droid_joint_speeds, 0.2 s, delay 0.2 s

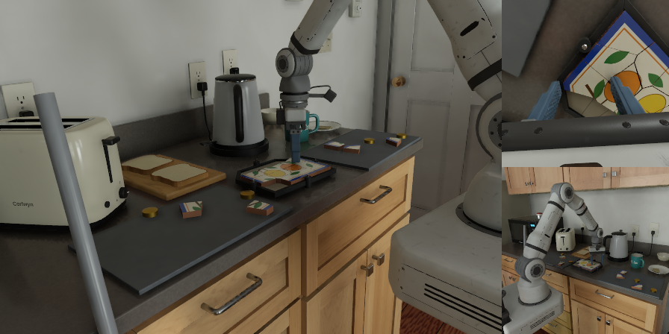R joints -1 30 110 0 41 -48, 561 6 44, 0 0 -100, -75 67 0, 66. Torso joints 538. Base. Camera -167 722 351, 75 -59 -32, -63 -78 -4

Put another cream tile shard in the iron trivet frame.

[0.35, 0.00, -0.16, 0.00, 0.17, 0.31, 0.52, 0.000, 0.000, 0.000, 0.00]
